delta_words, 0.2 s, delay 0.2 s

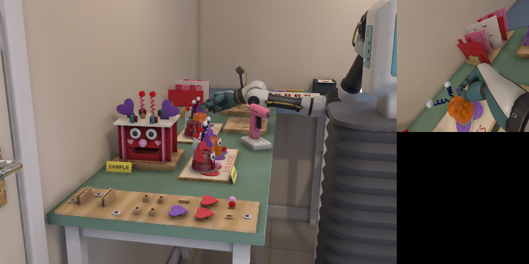R 17 354 1661, -87 37 -34, -33 8 94, 0, tips 15 38 125, 17 52 126, 6 44 71, -10 41 63, -21 40 57. Base. Camera 434, 0 27 96, 100 0 0

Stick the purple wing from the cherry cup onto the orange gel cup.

R right 2 down 2 near 12 tipaway 1 tipleft 1 open 1t501505499i500501500m500500500r500500501l500500501 B500500500
